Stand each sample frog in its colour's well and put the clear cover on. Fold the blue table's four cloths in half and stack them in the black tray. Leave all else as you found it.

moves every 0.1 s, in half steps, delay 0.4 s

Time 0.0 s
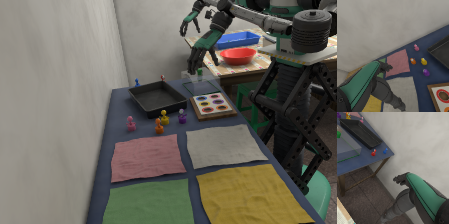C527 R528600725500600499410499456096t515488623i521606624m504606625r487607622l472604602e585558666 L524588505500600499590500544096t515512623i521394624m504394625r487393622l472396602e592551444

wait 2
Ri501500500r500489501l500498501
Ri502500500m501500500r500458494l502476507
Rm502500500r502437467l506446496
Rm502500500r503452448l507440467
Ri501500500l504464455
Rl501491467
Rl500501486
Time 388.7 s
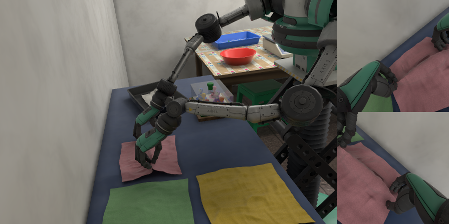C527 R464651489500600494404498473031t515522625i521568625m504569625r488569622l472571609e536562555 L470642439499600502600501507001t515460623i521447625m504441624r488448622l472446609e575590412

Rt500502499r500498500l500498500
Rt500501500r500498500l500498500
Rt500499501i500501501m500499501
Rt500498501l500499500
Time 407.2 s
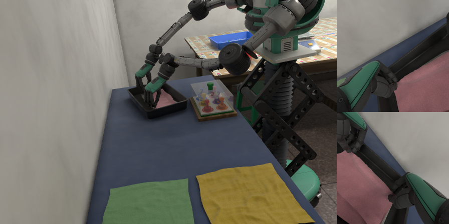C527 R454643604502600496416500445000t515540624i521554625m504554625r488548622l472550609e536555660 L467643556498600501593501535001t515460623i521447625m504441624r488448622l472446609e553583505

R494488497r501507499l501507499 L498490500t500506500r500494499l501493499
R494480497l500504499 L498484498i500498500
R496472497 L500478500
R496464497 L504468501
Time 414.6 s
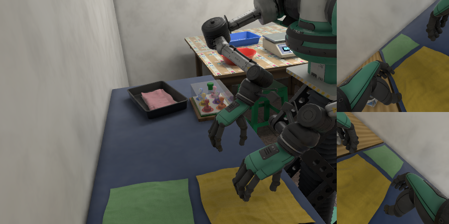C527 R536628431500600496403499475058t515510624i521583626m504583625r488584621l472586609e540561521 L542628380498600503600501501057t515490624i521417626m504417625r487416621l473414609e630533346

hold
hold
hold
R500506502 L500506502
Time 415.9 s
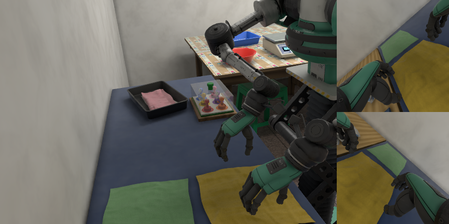C527 R538636428499600496403499476058t515510624i521583626m504583625r488584621l472586609e542566517 L545636377499600503600501500057t515490624i521417626m504417625r487416621l473414609e630535345

R500530500 L500528500500500500500
R500522500 L500524500
R500516500 L500516500
R502510500 L500510502
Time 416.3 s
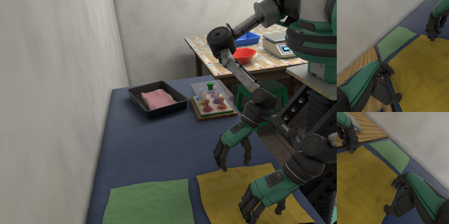C527 R538645429499600496403499475058t515510624i521583626m504583625r488584621l472586609e543569517 L545645378499600503600501501057t515490624i521417626m504417625r487416621l473414609e626542345

L500504500
hold
R500500500
hold
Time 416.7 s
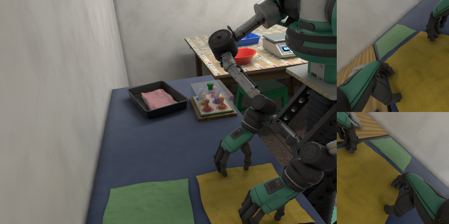C527 R538650429499600496403499475058t515510624i521583626m504583625r488584621l472586609e545572516 L544649378499600504600501501057t515490624i521417626m504417625r487416621l473414609e625546345

hold
R500500500 L500500500
R500504500 L500504500
R500506500 L500506500
R500506500 L500506502
R500506500 L500506502
R500508502 L500506502
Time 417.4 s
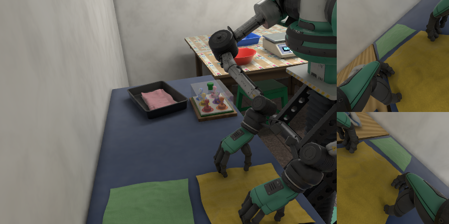C527 R538650429499600496403498475058t515510624i521583626m504583625r488584621l472586609e545573516 L544650378499600504600501501057t515490624i521417626m504417625r487416621l473414609e625546345

L502508500
R500506502
L500506498t502500500
hold
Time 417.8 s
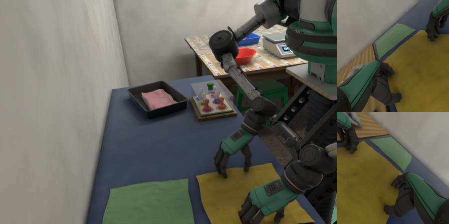C527 R538651429499600496403498475058t515510624i521583626m504583625r488584621l472586609e545573516 L544651378499600504600501501058t514490624i521417626m504417625r487416621l473414609e624547345

hold
Lm499500501
Rt499501501 Lt502500501
hold
hold
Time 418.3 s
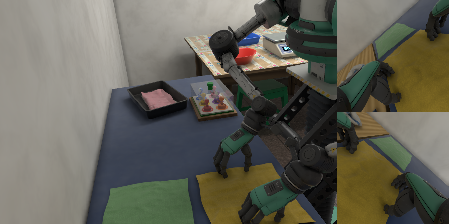C527 R538651429500600496403499475058t515510624i521583626m504583625r488584621l472586609e545573516 L544651378499600503600501501058t514490624i521417626m504417625r487416621l473414609e624547345

Rt500503500i500498500m500497501r500497500l500497500 Lt502497500i500502500m500503500r500503500l500504500
R498506500t500508500i500492500m500492500r500492500l500495500 L498504498t501492500i500508500m500505500r500508500l500506500
R496506499t500500499i500499500m500499500r500495500l500495500 L496504497t501490500i500506500r500505500l500506500
R494504501t500506499i500499499m500498499r500496500l500496500 L494504499i500505500m500505500r500505500l500506500
R492504501500500500500t501512499i500497499m500497499r500498500l500497500 L492504499t501500500i500504500m500506500r500504500
R490504500 L490504498
R490504500t500512499i500496500m500496500r500498500l500497500 L490504496m500506500
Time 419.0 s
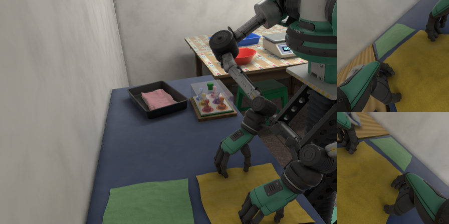C527 R537651429500600496403499475055t515510625i521579626m504582626r488579621l473582609e545573516 L544651378499600503600501501053t514488625i521422626m504418626r487421621l473419609e624547345

R490504500t500511499i500497500m500496500r500497500l500497500 L492504497t501495499i500502499m500501499r500504500l500504500
R490504500t500511499i500497500m500496500r500496500l500496500 L494504497t501489499i500504499m500500499
Rt500509499i500496500m500496500r500496500l500496500 Lt501486499i500505499m500501499r500503500
R494504501t500509499i500496500m500496500r500496500 L494502499r500502500l500502500
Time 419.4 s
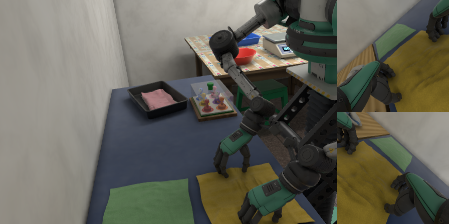C527 R537651428500600496403499475048t515514624i521576625m504579625r488576621l473578609e545573516 L543651378499600503600501501050t515490625i521427626m504423626r487426621l472424609e624548345

Rt500508499i500496500m500496500r500496500l500497500 L494502499t500488499i500503500m500502500r500502500l500502500
Ri500497500m500496500r500497500l500496500 Lt500489499i500503500m500503500r500503500l500503500
Rt500503500r500497500 Li500503500m500503500r500503500l500503500
Rt500500501m500497500r500497500l500497500 Li500503500m500503500r500504500l500504500
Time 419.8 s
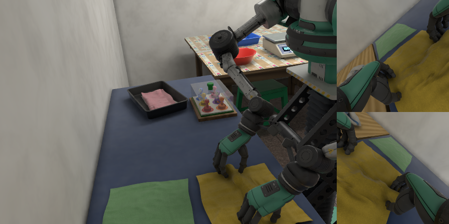C527 R536651428500600496403499475036t515523624i521572625m504575625r488572621l473573609e545573516 L543651378499600504600501501043t515486624i521431625m504425624r487429621l472427609e623548345

Rt500498500m500497500r500497500l500497500 Lt500496499m500503500r500504500l500504500
Rt500498500m500497500 Lt500498500
Rm500497500r500498500l500498500 Lr500502500l500502500
Rt499498501 Lt500500501
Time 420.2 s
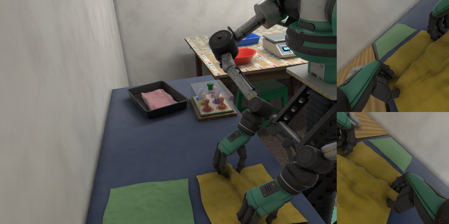C527 R535651428499600496403498475028t515528623i521568625m504572625r488567621l473569609e545573516 L542651378499600504600501501031t515477624i521435624m504428624r487433621l472431609e623548345

Rt499498501i500501500 Lm500501501r500502500l500502500
Rt500498501 Li500500501
Rt500499500i500499500m500497500 Lt500498499i500501500m500502500r500502500l500502500
R500504502t500504499i500497500m500496499 L498504500t500493498i500505499m500504499r500502500
R498504502t500507498i500495499m500495499 L496504499t500490498i500506499m500504499l500502500
R496504501500500500500l500499500 L494502499
R494504501500500502500t500505499i500497500m500496500r500499500 L494502499500500502500m500503500r500501500
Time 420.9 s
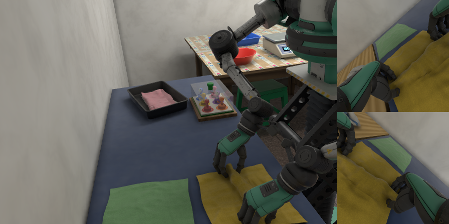C527 R535651428499600496403498475028t516527624i521569625m504571625r488564621l473566609e545573516 L542651378499600504600501501028t515476624i521436625m504431625r487438621l472436609e623548345

R494504501l500499500 L494502499t500496500i500502500m500503500r500502500l501501500
R496504501t500502500m500497500r500498500l500498500 L494502499m500503500r500502500l501502500
Rt500502500i500498500r500498500 Lt501496499i500503499r500502500l500503500
R498504502t500503500m500497500r500498500l500498500 L496504497t500496499i500502500m500502500r500503500l500503500
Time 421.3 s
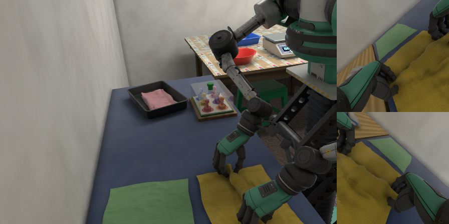C527 R534651428499600496403498475018t516533622i521564624m504568625r488564621l473566609e545573516 L541651378499600504600501501015t515468623i521442624m504434624r487440621l472438609e623549346

Ri500498500r500498500l500498500 Lt500498500
R500504502500502500500t500503500i500498500m500497500r500498500l499498500 Lt500499501i500499501
Rt500501500r500498500l499498500 Lt500500501r500501500l500501500
Rt500499500r500498500l500498500 Lr500501500
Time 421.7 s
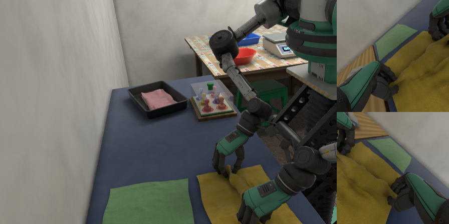C527 R533651428498600495403497475014t516535622i521562624m505565624r488562621l473564609e545573516 L540651378498600503600502501012t515468623i521444624m504437624r487442621l472441609e623549346

Rt499497501r500498500l500498500 Li500501500m500501501r500502500l500502500
R500504502t500501500i500499500m499497500 L498504498t500496499i500503500m500502501
R498504502t500503500i500498500 L496504497t500491498i500505499m500503500
R494504501t500504499m500496499l500499500 L494502497t500490498i500505499m500504499r500501500l500501500
R494504501i500498499m500497500r500499500 L492502499t500491498r500502500l500502500
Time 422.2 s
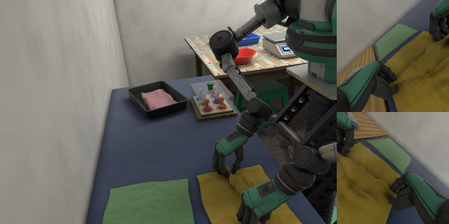C527 R533651428497600495403496475010t516537622i521560624m505563624r488559621l472561609e545573516 L540651378498600503600502501013t515469624i521443625m504438624r487445621l472443609e623549346

R493504503500500500500t500503499i500498499m500497500r500498500l500498500 L492502499i500504499m500503499
R493504503 L492502499500500502500t500495498i500504499r500502500l500502500
R493504503 Lt500494498m500501500
L494500499r500501500l500501500
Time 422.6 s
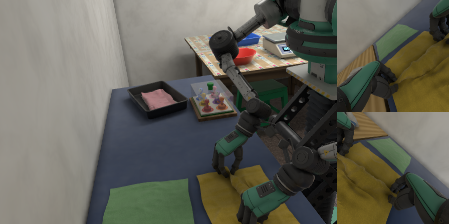C527 R532651428498600495403496475006t516538622i521558624m504561624r488557621l472559609e545573516 L539651378498600503600502501004t515463623i521447625m504442625r487447622l472445609e622549346

Ri500499500 L496502499m500501500r500501500
Ll500501500
Rt500503499
Ri500499500m500500501r500499500l500499500
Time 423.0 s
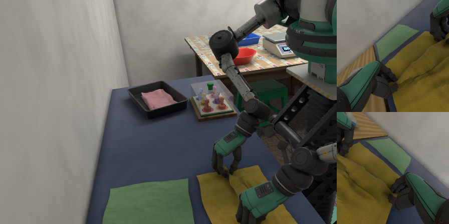C527 R532651428497600495403496475003t516539622i521557624m504558624r488556621l472557609e545573516 L538651377497600503600503501002t516464623i521448625m504444624r487449622l472447609e622550346

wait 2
Ri500498500
hold
R498502502m500500501 L498500500
R498500502t500504499r500499500l500499500 L498498500
R498496502i500498499m500499500 L498496500
R498494502 L498492500
R498490502 L500488500i499504498
R500486502 L500484500
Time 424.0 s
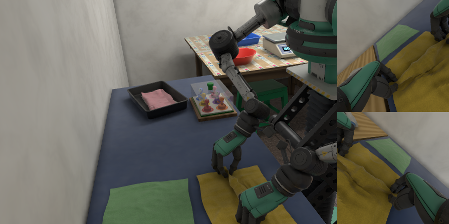C527 R531651428497600495403496475002t516539622i521556625m504557624r488555621l472557609e545573516 L538651377497600503600503501002t516463623i521448625m504445624r487450622l472448609e622550346

R500482500 L500482500
R500478500 L500478500
R500474500 L500474500i500505499
R498468500 L498470500
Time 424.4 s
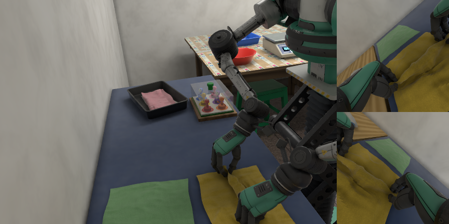C527 R531650428498600495403496475001t516540622i521556624m504557624r488554621l473556609e545572517 L538650377497600503600503501001t515463623i521448625m504445624r487450622l472448609e622549346

R496464499 L496464497
R492458501e489476502 L494458499t501494498m500501500r500501500
R492452499e487472502 L492452499
R492448499 L492450499l500501500
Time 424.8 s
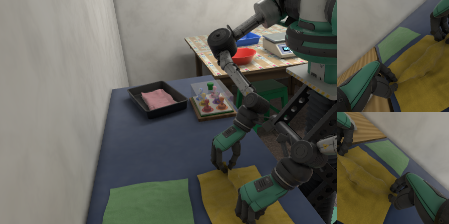C527 R531646428497600495403496475001t516541622i521556624m504557624r488554621l473556609e544571517 L538646377497600503600503501001t515462623i521448625m504445624r487450622l472448609e623547345

R492448499 L492448499
R488444500 L490444500
R486444500 L486444498
R484444497e489470502 L484444497
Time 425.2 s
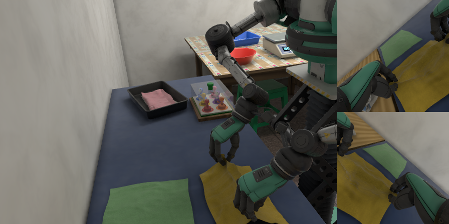C527 R530638428497600495403496475001t516541622i521556624m504557624r488554621l473556609e542567518 L537638377497600503600503501001t515462623i521448625m504445624r487451622l472448609e625542345

R482446497 L482444497
R482446497 L484446497
R482448499 L484448497
R484450499 L484450497
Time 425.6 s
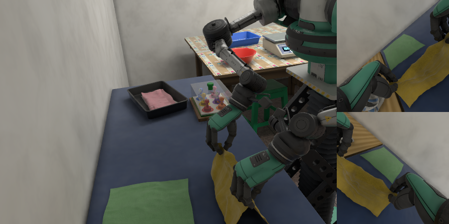C527 R528627428497600495403496475001t516541622i521556624m504557624r488554621l473556609e540562520 L535627377497600503600503501001t515462623i521448625m504445624r487451622l472449609e627538345

R486454500 L484454499
R488460498 L486462500
R488466498e496478499 L488466498
R490472498 L492472499
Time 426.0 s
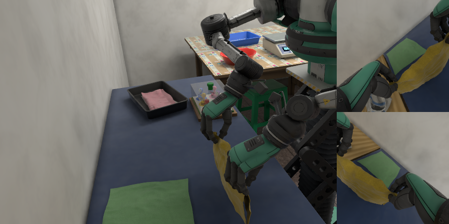C527 R524617427498600495403497475001t516541622i521556624m504557624r488554621l473556609e538557521 L531616376497600503600503501001t515462623i521448625m504445624r487451622l472449609e629535345

R492478499 L494478499
R498486500 L496486499
hold
L500498500
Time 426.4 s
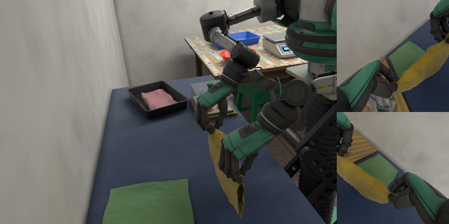C527 R522609427498600496403497475001t516541622i521556624m504557624r488554621l473556609e538553521 L528608376497600503600503501001t515462623i521448625m504445624r487451622l472449609e629534345

hold
hold
R500500502
hold
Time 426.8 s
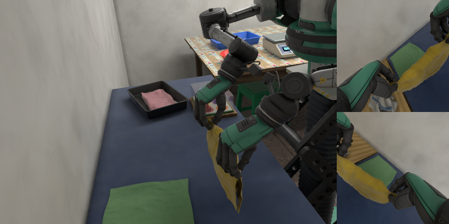C527 R521605427498600495403497475001t516541622i521556624m504557624r488554621l473556609e537551521 L527605376497600503600503501001t515462623i521448625m504445624r487451622l472449609e629533345

hold
hold
R497498504 L497500506
R492498509 L494498511
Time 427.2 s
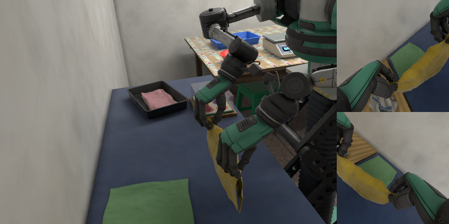C527 R521605427498600495403497475001t516541622i521556624m504557624r488554621l473556609e537551521 L527605376497600503600503501001t515462623i521448625m504445624r487451622l472449609e629533345

R485498516500498500500 L488498520500498500500
R480498523 L483496526
R472496532500496502500 L478496535500498500500
R467496539500496502500 L474494542500496500500
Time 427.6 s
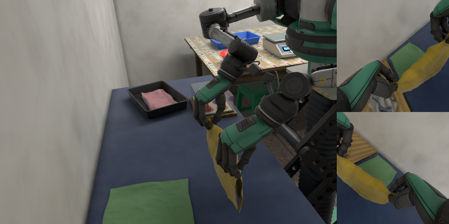C527 R520605427498600496403497475001t516541622i521556624m504557624r488554621l473556609e537551521 L527605377497600503600503501001t515462623i521448625m504445624r487451622l472449609e629534345

R460496546500494500500 L469496551500494500500
R454496553e500488557 L464496557500494500500
R449494558500494500500e502484559 L459494562500494500500
R447494562500494500500 L459492564500494500500
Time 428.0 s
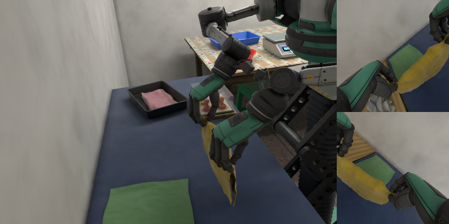C527 R516605432497600495404496473001t516541622i521556624m504557624r488554621l473556609e537551526 L524605382497600503600503503001t515462623i521448625m504445624r487451622l472449609e625538345

R446494566500492500500 L458494566500494500500
R446494566500494500500 L458494568500494500500e426552528
R446494566500494500500 L458494568500494500500
R444494563500494500500 L456492567500494500500
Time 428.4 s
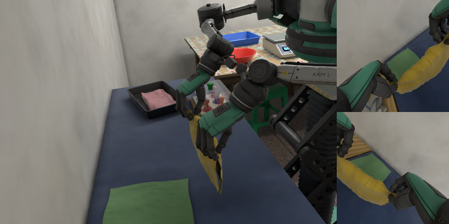C527 R507604443497600495405496469001t516541622i521556624m504557624r488554621l473556609e537549537 L516604393497600503600503507001t515462623i521448625m504445624r487451622l472449609e615549346

R444494563500494500500 L458494568500494500500
R446494564500494500500 L458494568500494500500
R446494566502494500500e515488541 L458494566498494502500
R446494566502494502500e514486537 L456494566500494502500
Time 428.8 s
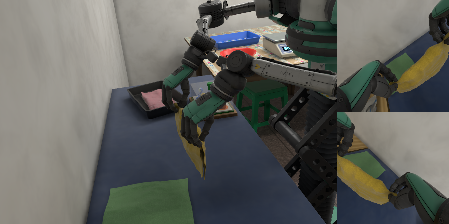C527 R496603456498600495406496465001t516541622i521556624m504557624r488554621l473556609e540548549 L508603407497600504599503511001t515462623i521448625m504445624r487451622l472449609e601560351

R446494564500494502500 L456494566500494500500
R446494564500492500500 L458494568500492500500
R444492563500492500500 L458492568e439502560
R444494563500494500500 L458494568500494502500
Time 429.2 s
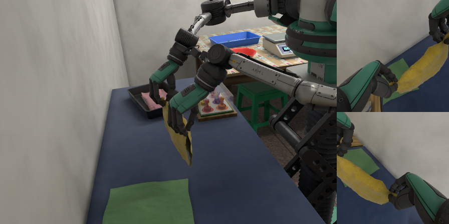C527 R485602468498600495408497461001t516541622i521556624m504557624r488554621l473556609e543546558 L499602420497600503599503516001t515462623i521448625m504445624r487451622l472449609e586568361

R447494562500494500500 L456494566500494500500
R449496562500494500500 L458496566500492500500
R449494560500494500500 L459492562
R454496557500494500500 L464494559500494502500
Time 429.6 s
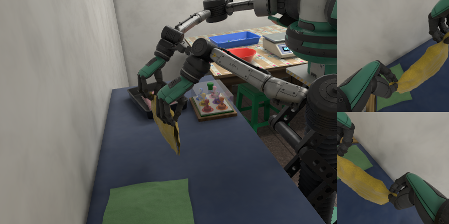C527 R474601481498600495410496456001t516541622i521556624m504557624r488554621l473556609e546545564 L491601434497600503598503520001t515462623i521448625m504445624r487451622l472449609e574571373

R459496550 L469494551500494502500
R467496541502496502500 L474496544
R472496532 L478496535500496500500
R477496527500498500500 L483498528
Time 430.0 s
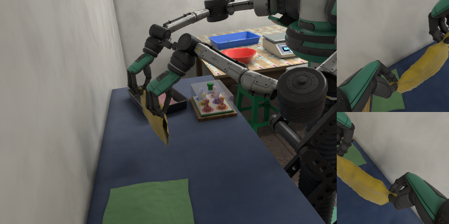C527 R464600493499600495412496453001t516541622i521556624m504557624r488554621l473556609e547545567 L482600446497600503597502524001t515462623i521448625m504445624r487451622l472449609e564570386

R482498519500498500500 L488498520
R490498512 L492498513
L495498505
R500498502
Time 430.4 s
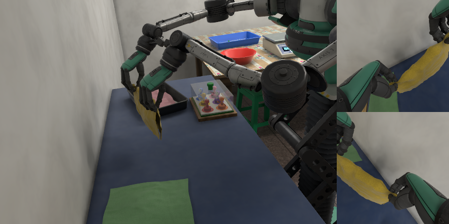C527 R457599501498600495413496450001t516541622i521556624m504557624r488554621l473556609e547546567 L477599455497600502596502528001t515462623i521448625m504445624r487451622l472449609e558569397

hold
hold
hold
hold
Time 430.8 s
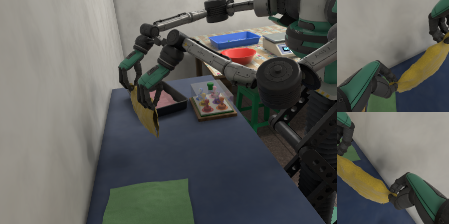C527 R455599503498600495414496450001t516541622i521556624m504557624r488554621l473556609e547546566 L475599457497600502596503528001t515462623i521448625m504445624r487451622l472449609e557568400

hold
hold
hold
B500495500
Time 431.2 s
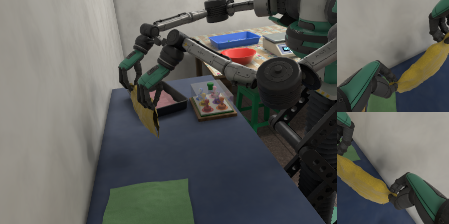C527 R455599503498600495414496450001t516541622i521556624m504557624r488554621l473556609e547546566 L475599457496600502596503528001t515462623i521448625m504445624r487451622l472449609e557568400

B500488500
L500500502500498500500 B500479500
B500471500
L501498508 B500463500
L501498506 B500457500
B501451500
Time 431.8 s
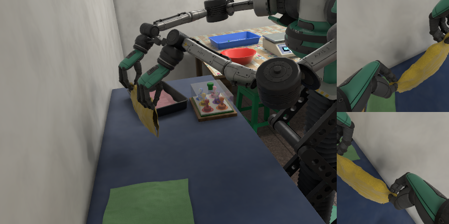C527 R455599505498600496414496450001t516541622i521556624m504557624r488554621l473556609e547546568 L475599459496600503596503528001t515462623i521448625m504445624r487451622l472449609e557568402

B501446500
B500442500
B500439499
B500437499
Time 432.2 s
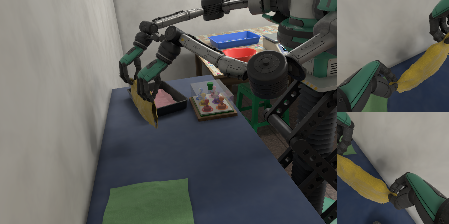C527 R453599521498600495414496450001t516541622i521556624m504557624r488554621l473556609e545546582 L473599475496600503596503529001t515462623i521448625m504445624r487451622l472449609e555568416

B501435500
B500436500
B500437500
B500440499
